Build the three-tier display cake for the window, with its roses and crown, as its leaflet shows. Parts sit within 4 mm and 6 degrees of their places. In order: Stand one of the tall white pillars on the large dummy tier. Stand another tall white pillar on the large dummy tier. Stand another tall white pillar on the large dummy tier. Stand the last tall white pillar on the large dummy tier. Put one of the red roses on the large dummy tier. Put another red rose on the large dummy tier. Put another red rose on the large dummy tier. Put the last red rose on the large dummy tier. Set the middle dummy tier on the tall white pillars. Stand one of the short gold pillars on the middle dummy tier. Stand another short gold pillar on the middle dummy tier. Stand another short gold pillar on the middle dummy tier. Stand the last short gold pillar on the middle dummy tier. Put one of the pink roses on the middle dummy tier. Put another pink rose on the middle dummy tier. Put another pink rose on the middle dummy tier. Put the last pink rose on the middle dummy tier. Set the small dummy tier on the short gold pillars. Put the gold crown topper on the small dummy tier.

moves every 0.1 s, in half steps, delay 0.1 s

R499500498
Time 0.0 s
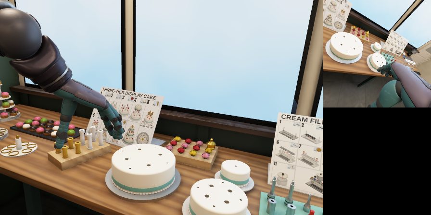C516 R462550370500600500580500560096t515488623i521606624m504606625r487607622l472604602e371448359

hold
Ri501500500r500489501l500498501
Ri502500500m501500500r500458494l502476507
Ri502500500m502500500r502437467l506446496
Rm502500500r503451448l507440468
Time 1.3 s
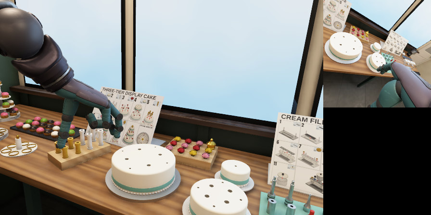C516 R464550370500600500580500560096t515488623i523606624m506606625r490540567l478539560e373448359

R507502500 B534472500
B541467501
B546463501
B549460501
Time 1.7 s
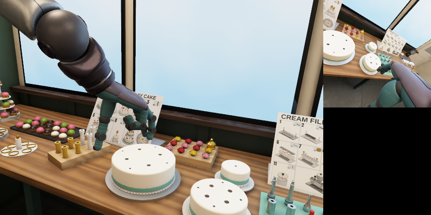C516 R485550369500600500580500560096t515488623i523606624m506606625r490540566l478539560e391448358

B550459500
B550459500
B549460500
B547462501
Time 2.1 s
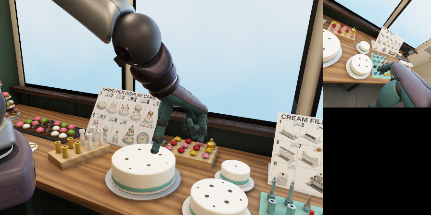C516 R514550368500600500580500560096t515488623i523606624m506606625r490540566l478539560e419448357

B543465501
B537470500
B529476500
B521482500
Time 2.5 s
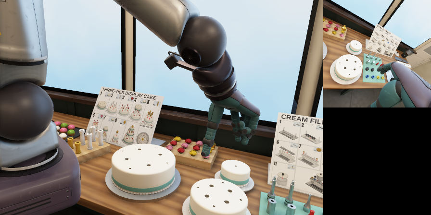C516 R538550367500600500580500560096t515488623i523606624m506606625r490540566l478539560e443448356

B513489500
hold
hold
hold
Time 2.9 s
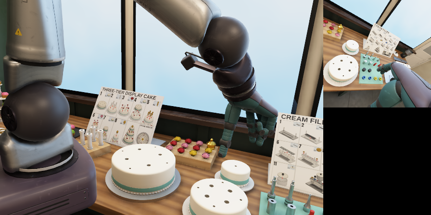C516 R544550367500600500580500560096t515488623i523606624m506606625r490540566l478539560e451448356

hold
hold
hold
hold
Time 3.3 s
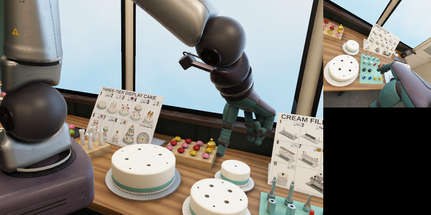C516 R543550367500600500580500560096t515488623i523606624m506606625r490540566l478539560e451448356

hold
R483506522496500505500t500506501i500491501m500493500
R468512545493500510500t500512501i500485501m500488500
R446520576487500516500t500513501i501487500m500488500
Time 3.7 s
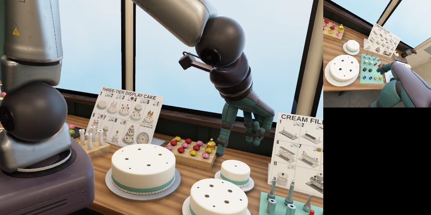C516 R542551369498600499580502560094t515492624i523599625m506602625r490540566l478539560e451448356

R431526593483500522500t500513500i501489500m500488500
R423530606483500522500t500513500i500488500m500488500
R420532609483500522500t500513500i500487500m500488500
R419532610484500519500t500512500i500488500m500488500
